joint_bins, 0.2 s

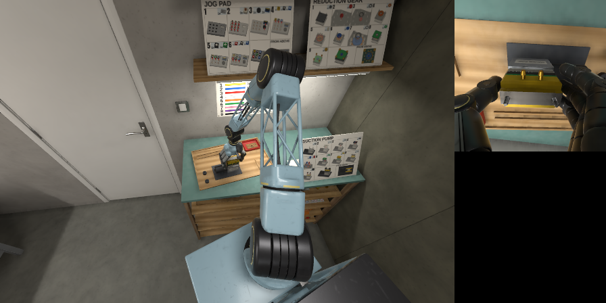R joints 32 55 18 106 -35 24 -69, 659 -186 978, 0 2 -100, 16 99 2, 94, tips 0 -60 176, 30 57 178, 0 58 178, -30 57 178. Torso joints 767. Camera 11 169 1916, 59 -29 -75, -44 -90 0

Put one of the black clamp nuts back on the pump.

131 121 132 131 131 134 126 156 128 128 128 128 128 128 128 128 128 128 128 128 128
